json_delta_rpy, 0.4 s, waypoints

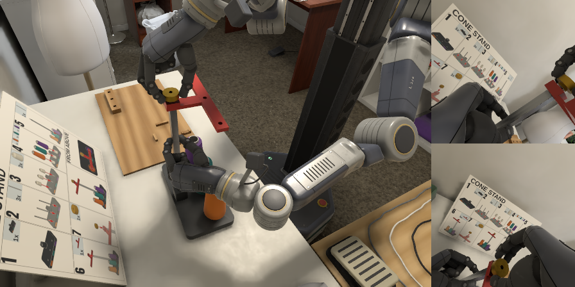R 642 66 355, 0 -1 -100, 91 -42 0, 25, tips 15 26 125, 24 65 126, 6 67 126, -9 41 57, -22 41 51. L 643 69 230, -25 -97 0, -97 25 1, 1, tips 16 -36 124, 16 -58 125, 7 -45 63, -10 -43 56, -22 -42 51. Base. Camera 843 442 663, -44 -53 -72, -79 61 3

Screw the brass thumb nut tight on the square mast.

{"right": {"position": {"x": -0.1, "y": -1.0, "z": -1.1}, "rotation": {"roll": 0.1, "pitch": 0.4, "yaw": 46.6}, "grip": 0.38, "thumb": {"thumb_x": 0.0, "thumb_y": -4.0, "thumb_z": 0.0}, "index": {"index_x": -0.2, "index_y": 8.2, "index_z": 0.0}, "middle": {"middle_x": 0.0, "middle_y": 5.9, "middle_z": 0.0}, "ring": {"ring_x": 0.2, "ring_y": -1.1, "ring_z": 4.0}, "little": {"little_x": 1.0, "little_y": -1.1, "little_z": 3.0}}, "left": {"position": {"x": 0.4, "y": -0.2, "z": -4.6}, "rotation": {"roll": 0.4, "pitch": 0.1, "yaw": 0.1}, "grip": 0.00, "thumb": {"thumb_x": -2.2, "thumb_y": -29.0, "thumb_z": -13.1}, "index": {"index_x": 5.8, "index_y": 29.7, "index_z": -15.8}, "middle": {"middle_x": -0.1, "middle_y": 0.5, "middle_z": 0.2}, "ring": {"ring_x": -0.3, "ring_y": 0.6, "ring_z": 0.3}, "little": {"little_x": 0.4, "little_y": 0.0, "little_z": -0.1}}, "base": {"forward": -0.1, "left": 0.0, "turn_left": 0.0}}
